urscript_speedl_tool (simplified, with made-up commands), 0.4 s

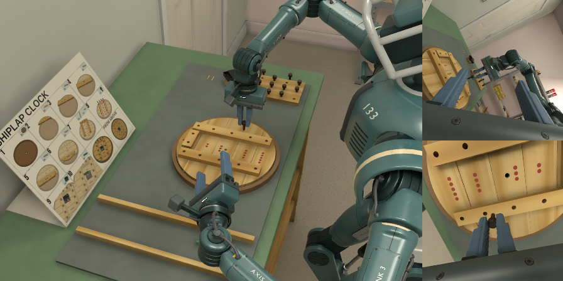R 86 938 1096, 0 100 0, -94 0 34, 12. L -6 784 759, -1 0 100, 64 -77 1, 73. Base. Camera 1054, -1 68 73, 100 1 0

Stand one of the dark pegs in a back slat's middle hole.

right: speedl(in_tool([0.218, 0.079, 0.006, 0.00, 0.00, 0.00]), a=5)
right: rq_move(255)
left: speedl(in_tool([0.000, 0.000, 0.000, 0.00, 0.00, 0.00]), a=5)
left: rq_move(86)
set_base([0.000, 0.000, 0.000])
